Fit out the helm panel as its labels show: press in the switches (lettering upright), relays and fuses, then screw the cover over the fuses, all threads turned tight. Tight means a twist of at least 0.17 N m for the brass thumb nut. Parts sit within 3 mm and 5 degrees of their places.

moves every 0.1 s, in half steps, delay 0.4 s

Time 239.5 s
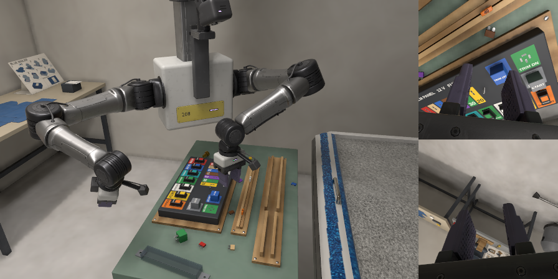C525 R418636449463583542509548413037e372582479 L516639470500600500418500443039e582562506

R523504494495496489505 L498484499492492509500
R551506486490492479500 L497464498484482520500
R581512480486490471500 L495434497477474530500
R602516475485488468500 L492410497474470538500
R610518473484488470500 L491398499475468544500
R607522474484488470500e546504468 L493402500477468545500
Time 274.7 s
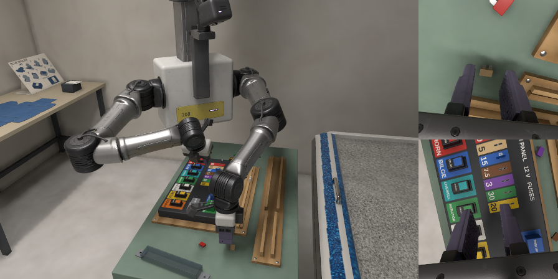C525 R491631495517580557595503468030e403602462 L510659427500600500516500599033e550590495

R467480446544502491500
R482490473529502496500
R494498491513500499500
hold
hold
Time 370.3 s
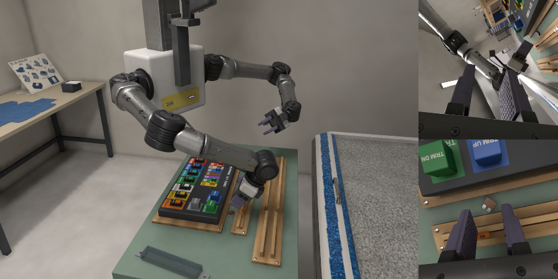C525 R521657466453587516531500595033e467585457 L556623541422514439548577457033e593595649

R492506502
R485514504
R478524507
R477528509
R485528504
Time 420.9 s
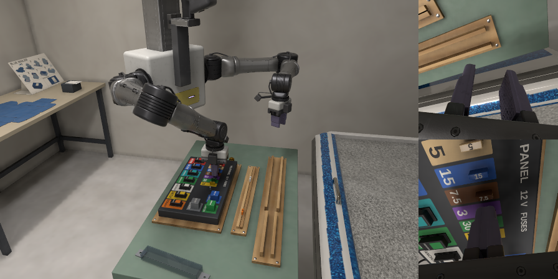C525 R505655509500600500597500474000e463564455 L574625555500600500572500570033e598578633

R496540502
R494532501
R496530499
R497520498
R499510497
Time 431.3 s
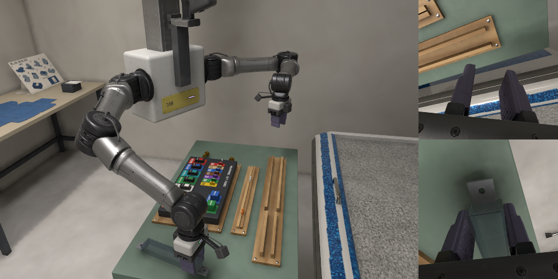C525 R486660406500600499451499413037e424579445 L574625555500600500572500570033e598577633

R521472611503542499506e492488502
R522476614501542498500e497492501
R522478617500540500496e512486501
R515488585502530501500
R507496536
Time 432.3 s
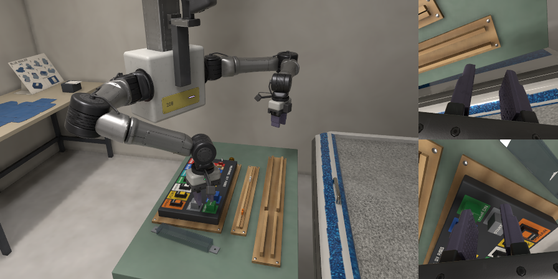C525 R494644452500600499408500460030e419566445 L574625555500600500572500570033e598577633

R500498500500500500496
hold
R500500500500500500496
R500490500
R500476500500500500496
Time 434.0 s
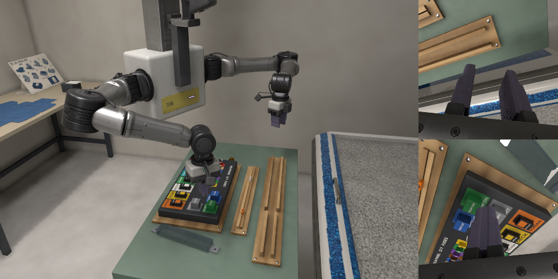C525 R494636452500600499408500460000e417563446 L574625555500600500572500570033e598577633

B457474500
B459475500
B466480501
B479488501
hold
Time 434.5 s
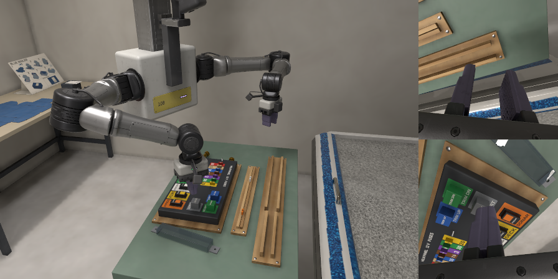C525 R482636455500600499408500460000e405563449 L562625558500600500572500570033e586577637

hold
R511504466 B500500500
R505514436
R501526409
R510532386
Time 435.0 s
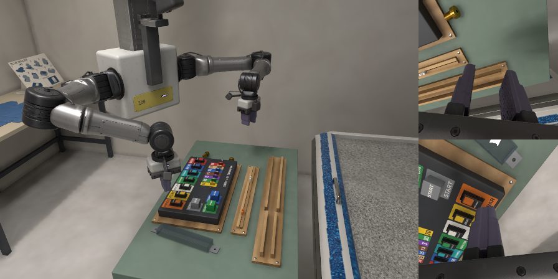C525 R464637460500600499408500460000e388563453 L544626563500600500572500570033e569577642

R516536376
R511544377
R509558383
R510566396
R508566428
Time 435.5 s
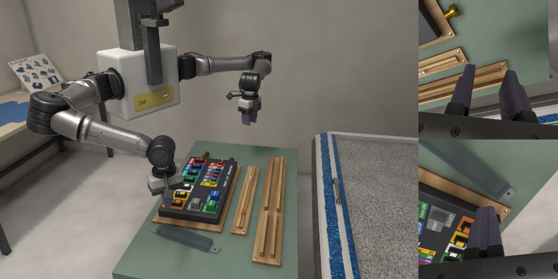C525 R467641441500600500408500460000e391567453 L545625563500600500572500570033e569577641

R504558462
R501544484499500502500
R501526496
R503512499
R500506500
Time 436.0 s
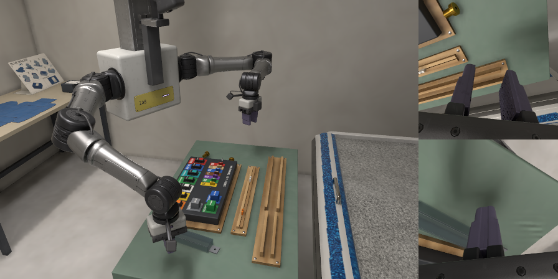C525 R470657413500600500408500460000e405581453 L545625563500600500572500570033e569577641

hold
hold
hold
R508472506497500498540e495474497
R518442512495500497540
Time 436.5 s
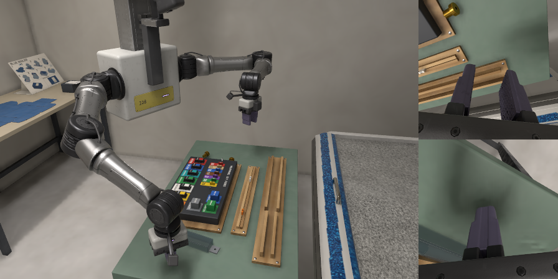C525 R470664410499600500408499460000e409586454 L545625563500600500572500570033e569577641

R528412516493500496540
R533398520493500496540
R529408517495500497540
R521434512497500498540
R513460509498500499540
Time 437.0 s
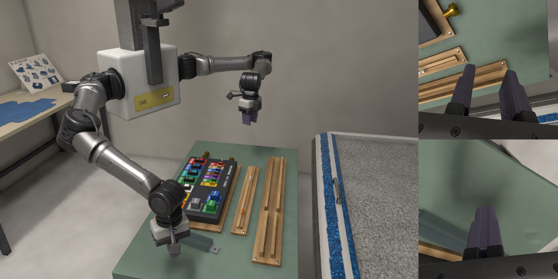C525 R472655412501600497408500460000e407580454 L545625563500600500572500570033e569577642

R507478504498500499539
R503490502
R502496501
hold
R500500500
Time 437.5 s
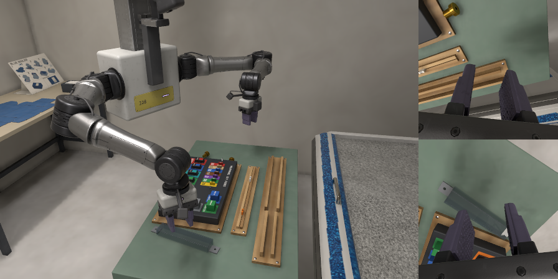C525 R478636416504600493408500460044e405569454 L545625563500600500572500570033e569577642

hold
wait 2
R511506505501486503496
R525514512502470504500
R550528522504454505500
R569542530504442505496
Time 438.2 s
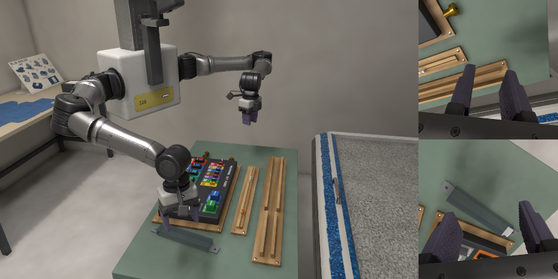C525 R479635416504600492408501460070e405568454 L545625563500600500572500570033e569577642

R577556535504438505500
R570564533504442505496
R548562523505456503500
R524554511503470502496
R508536503500486500500
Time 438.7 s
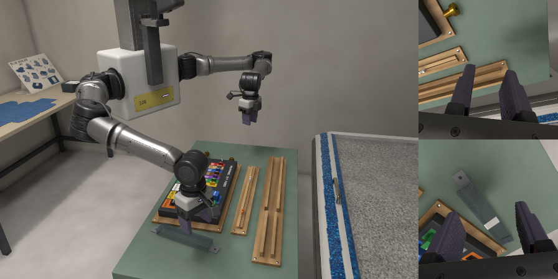C525 R491643422502600496430499428062e416573456 L545625563500600500572500570033e569577641

R502520501500496500500
R501510498
hold
hold
R498500499498500499497
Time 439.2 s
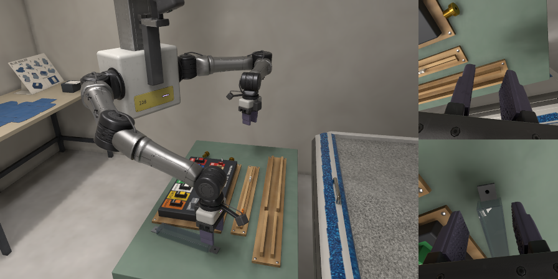C525 R500656426500600499455499411054e430584461 L545625563500600500572500570033e569577641

hold
hold
hold
hold
hold
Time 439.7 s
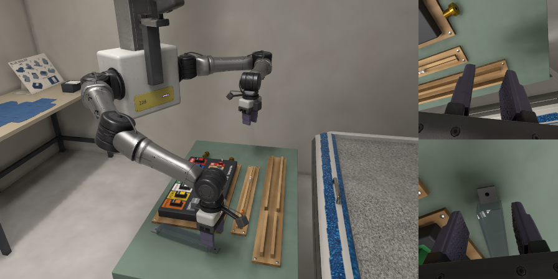C525 R500657426500600499455499411054e430585461 L545625563500600500572500570033e569577642

hold
R490506508
R479512513
R472522513502500501500e475494490
R472532513e478500493
R484532509e488512497
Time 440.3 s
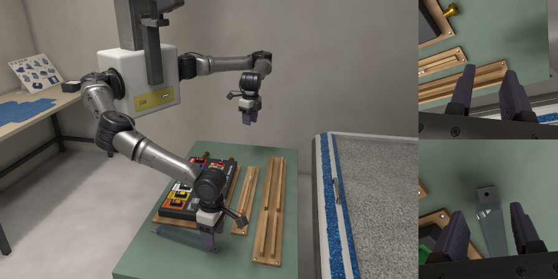C525 R500657426500600499455499411051e430585461 L545625563500600500572500570033e569577642

R495530504
R500524500
R501514498
R501506498
hold
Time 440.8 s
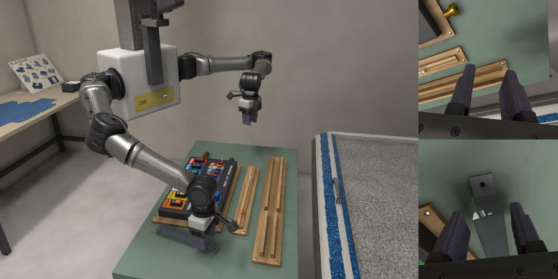C525 R494665429500600500455500411051e425586459 L545625563500600500572500570033e569577642

hold
R500500500500500500496
hold
hold
R500500500500500500496
hold
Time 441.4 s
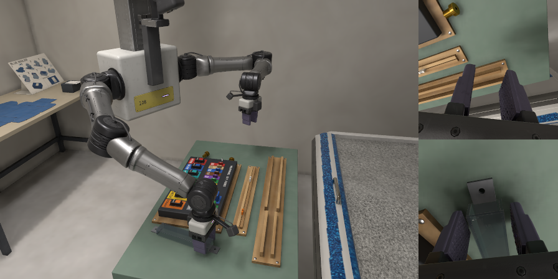C525 R494667429500600500455500410051e426588459 L545625563500600500572500570033e569577642

R500500500500500500496
hold
R500500500500500500496
hold
R500500500500500500496
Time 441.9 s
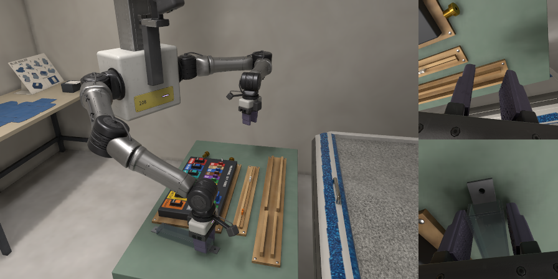C525 R494667429500600500455500410040e426588459 L545625563500600500572500570033e569577642

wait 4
R500486500
R499470502500502500500
R500448507500510500500
R504432519500522500500
R507422551500538500500
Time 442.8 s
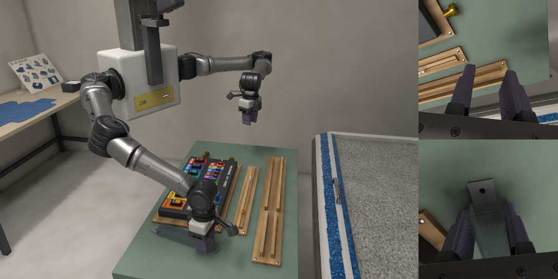C525 R494667429500600500456500410037e426588459 L545625563500600500572500570033e569577642

R509422583500550500500
R512434607502558501500
R514448615502560501500
R515460621502558501500e513452509
R517470625502560501500e523458513
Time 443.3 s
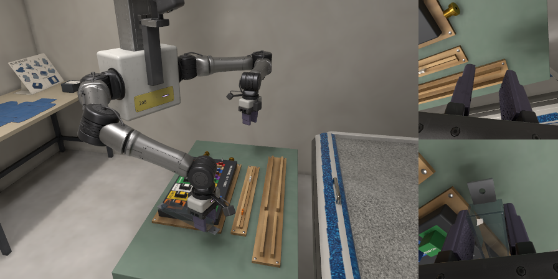C525 R495650437501600499437499423037e421578457 L545625563500600500572500570033e569577642

R517484628503560499500e535470516
R516498629503562499500e544476520
R514516625502566501500
R515536614502564501500
R509550579500550500500
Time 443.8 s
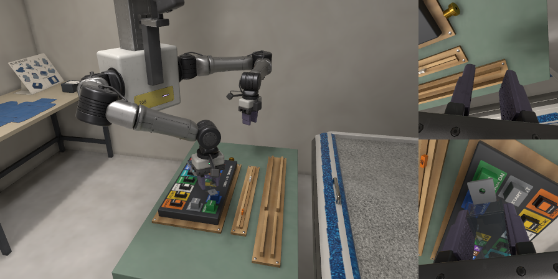C525 R499638469500600499405500469037e422564458 L545625563500600500572500570033e569577642

R503554538500534500500
R502540511
R501524503501504498500
R500510500
R498504499
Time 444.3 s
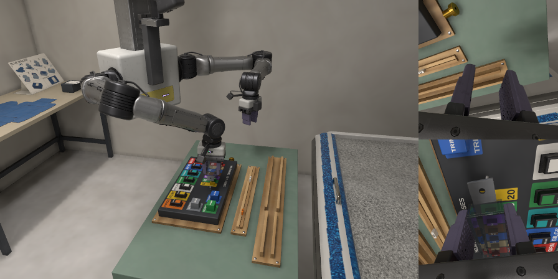C525 R502646497500600499402500521037e436562465 L545625563500600500572500570033e569577641

hold
hold
hold
R502504501
R502508501
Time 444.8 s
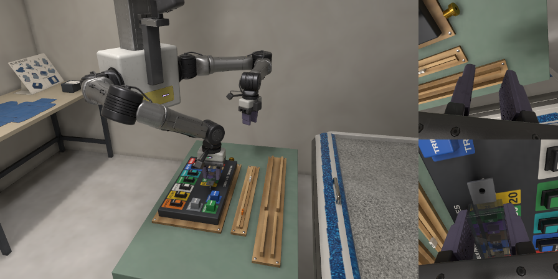C525 R502651498500600500403500526037e438566465 L545625563500600500572500570033e569577641

R500510500
R500508500
R500506500
R500504500
R500502500500498500500
R500502500
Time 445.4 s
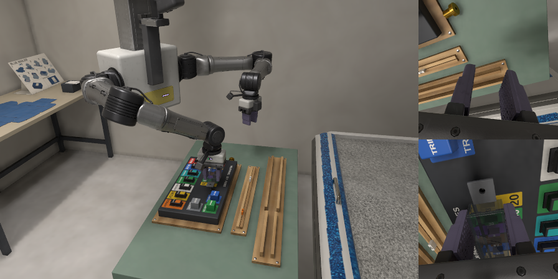C525 R502653498500600500403500526037e438567465 L545625563500600500572500570033e569577642

R500500500500502500500
R500500500
hold
hold
hold
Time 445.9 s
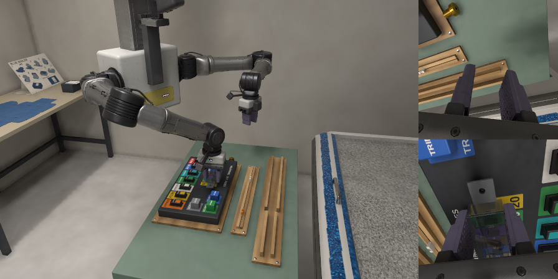C525 R502654498500600500403500525037e438568465 L545625563500600500572500570033e569577642

R500506500
R500512500
R500514500
R500512500
R500510500
R500508500
hold
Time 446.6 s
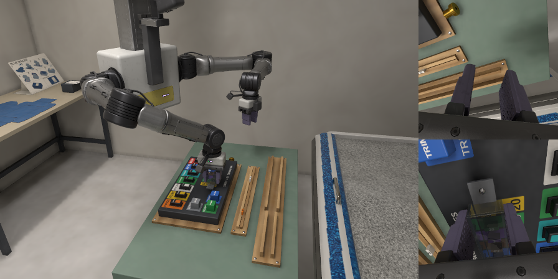C525 R502656498500600499403500526037e439569465 L545625563500600500572500570033e569577642

hold
R500502500500500500511
hold
hold
hold
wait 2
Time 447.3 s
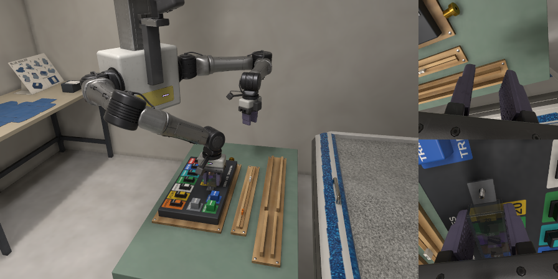C525 R502657498500600500403500526037e439570465 L545625563500600500572500570033e569577642

R500492500 L500500500499492502500
R500480500 L498500499498476506500
R501468503500492500500 L498500499499460512500
R499460504500478500500 L497498498499444516500
R498458518501462498496e494470501 L497496498498436521500
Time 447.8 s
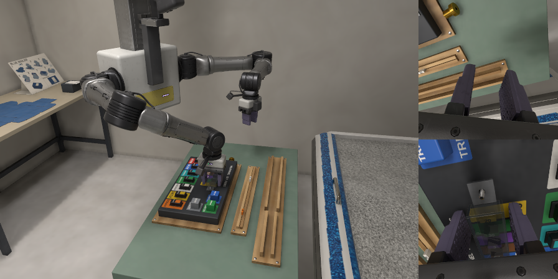C525 R502658498500600500403500526048e439571465 L545625563500600500571500570033e569577642

R495462535502444497500e498472503 L497498498502434523500
R492470550503434495500 L497498498504436522500
R491478559503432495500 L495496497507436522500
R491484564503432495496 L496496495509436523500e498496506
R490488568502430494500 L498496496512436525500
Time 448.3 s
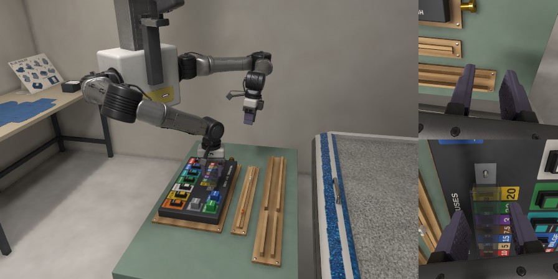C525 R502648501501600500400501504048e438565465 L544625562487599495530509595033e568579644

R489494570500430493496 L498496496515436525500
R491498571500432493500 L497496498515438525500
R491498571500432493496e530498520 L496496495516438526500
R490502573500432493500e531498521 L498496496521440526500
R490504573500430493500e533504522 L498496496523442527500
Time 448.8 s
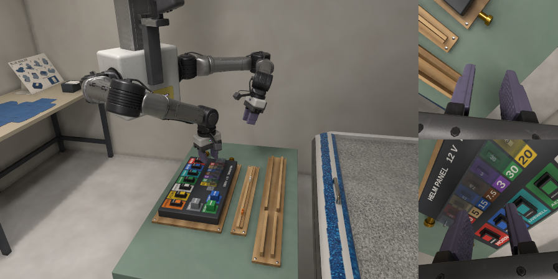C525 R499643518505600504419507441037e440562467 L543624561469595490468499595033e568579647

R490508573500430490500e537506527 L498494496524442528500
R491510574500432490500 L495494497527442528500
R490512573498432489500 L496494495529444529500
R492516569498432489497 L498496496530446530500
R493520568498432489500e542510541 L498494496532448531500
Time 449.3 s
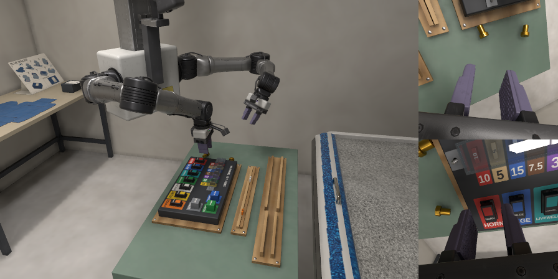C525 R496643538508599508473510404032e448562473 L542623560453587485425470559033e567580649

R495526564496432488500e543510544 L498494496535448531500
R497532558495432487500e540514541 L498494496536450532500
R497534547496442488500e533520537 L498494496538452533500e502496501
R500534529497456491500e522518525 L497494498541454532500
R503530514499474494500 L498494496541456532500
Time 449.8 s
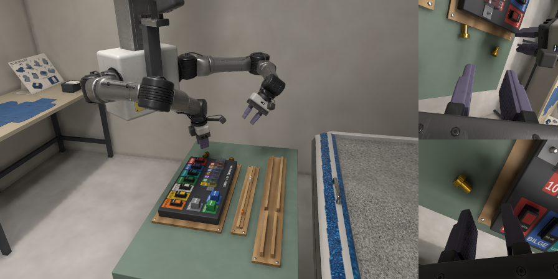C525 R493648557512598513539507408032e460565483 L541621559438576480422438503033e567581650

R504524505 L498496496542458534500
R502516501500498500500 L498496496544460535500
R502506501 L498494496545462533500
L497494498547464534500
R500500500 L498494499549466535500
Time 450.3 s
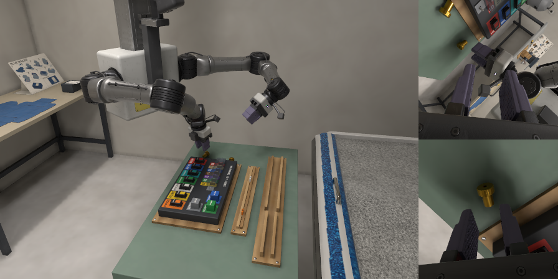C525 R493657567514598515573500432029e468570491 L541619558426563476455427448033e567580650

L498496499544472532500e502496494
L498498499534478525500
L501498498522486515500
hold
L500500500502500501500
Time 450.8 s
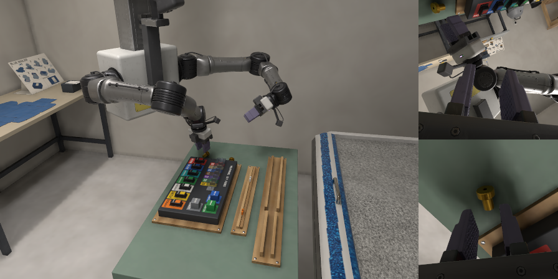C525 R494658567514598515574500432029e468571492 L540618557416547473501453412033e567581650

hold
hold
R498510496
R494520494
R493528496
R495534497
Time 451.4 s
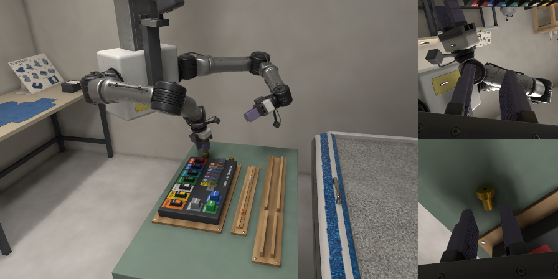C525 R494658567514598515574500432029e468572492 L540618557414543472513466407033e567580649

R500532500
R503526502
R503518502e506508509
R502512501
hold
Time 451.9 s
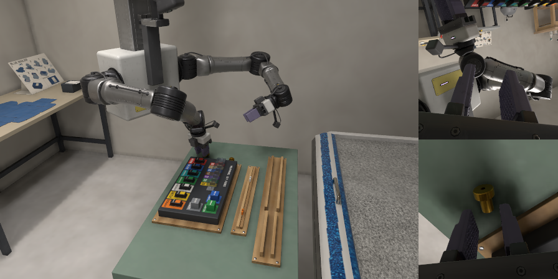C525 R492664566514598515574500432029e468576491 L540618557414543472513466407033e567580649

L498500499
R500500500500500500471
R500500500
hold
hold
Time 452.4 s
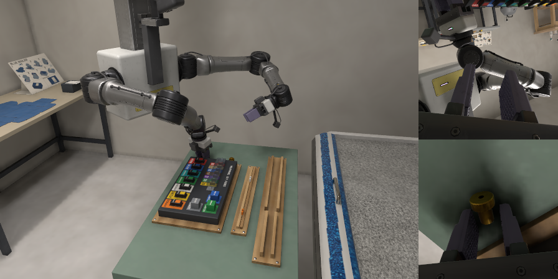C525 R493668566514598515574500432029e469579492 L540618557414543472513466407033e567580649

hold
hold
hold
hold
R500488500
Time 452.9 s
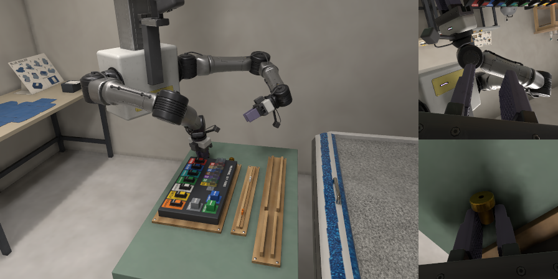C525 R493668566514598515574500432016e469579492 L540618557414543472513465407033e567580649

R500474500
R502456497504506501500
R504440491511512502500
R514426473519524503500e457458449
R522416457528534505500
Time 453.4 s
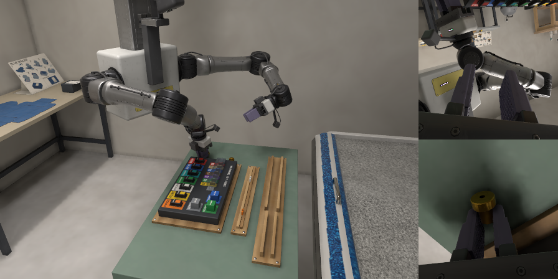C525 R493667566514598515574500432015e469579492 L540618557414543472513466407033e567580649

R529416443535540509500
R531422436538540511500 L498500496502502501507
R534430436540540512500 L483508482506508509500
R533438438538540516500 L465518462512516518500
R525454449532532514500 L438528441515522525500
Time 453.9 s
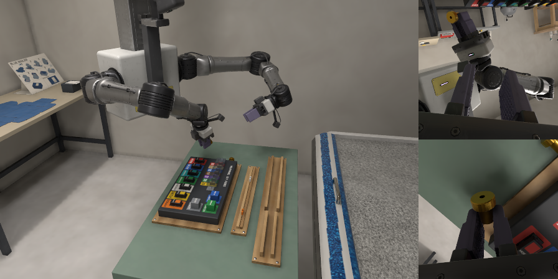C525 R497648559516594529557515420015e459569481 L540618557414543472513465407033e567580649

R515472467522522510500 L422532433516524526500
R507488486514514507500 L423528453514518519500
R502494497507508504500 L437520479508508510500e497514454
R501498503503504502500 L461512498
L478506500500502500500
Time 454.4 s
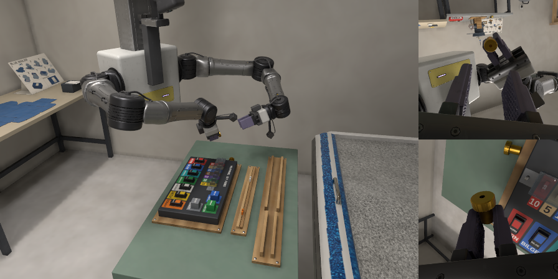C525 R505631543518583553524548416015e440571466 L530622547406532488504476403040e569584635

hold
L496500499500500500500
L499500502
hold
hold
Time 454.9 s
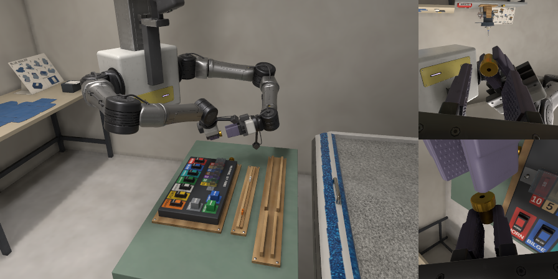C525 R505630542519581556518553417015e437573464 L518626542403526496499481402040e569589622

hold
L491502499
L481504499500498500500
L475506498
L477506499
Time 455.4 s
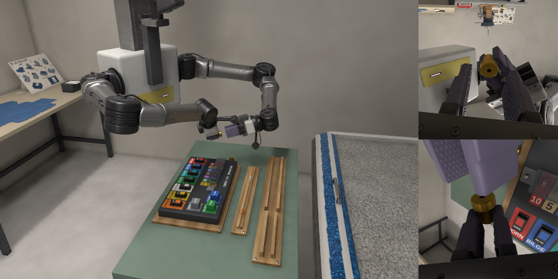C525 R505630542519581556518553417015e437573464 L517626542403525496499481402040e569589622

L484504499
L490504500
L496502499
hold
L500500500500500500460
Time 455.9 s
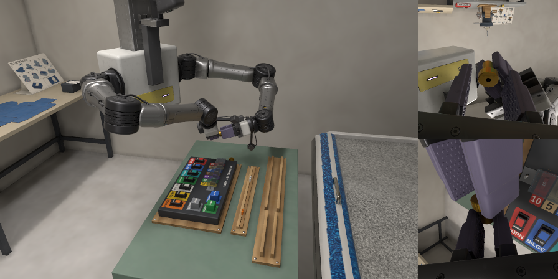C525 R505630542519581556518553417015e437573464 L512627542403525495500481402040e568590621

L500500500
hold
hold
hold
hold
hold
